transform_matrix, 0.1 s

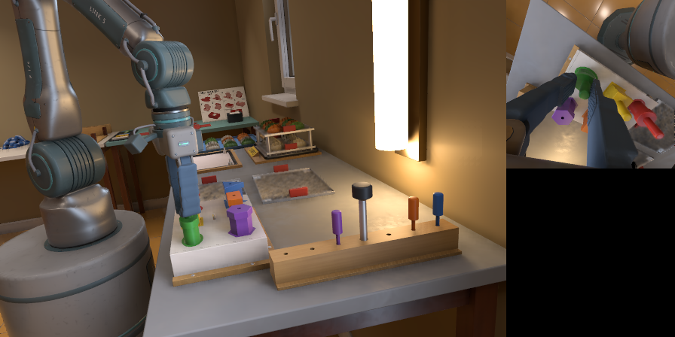R 252 -265 115, -2 1 -100, -12 99 1, 25. Base. Camera 197 -886 336, 28 92 -26, 94 -32 -11
matrix: -0.993 -0.120 -0.018 0.252 -0.120 0.993 0.006 -0.265 0.017 0.008 -1.000 0.115; gripper: 0.025
base: 0.000 0.000 0.000

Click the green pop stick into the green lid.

matrix: -0.993 -0.120 -0.018 0.252 -0.120 0.993 0.006 -0.265 0.017 0.008 -1.000 0.139
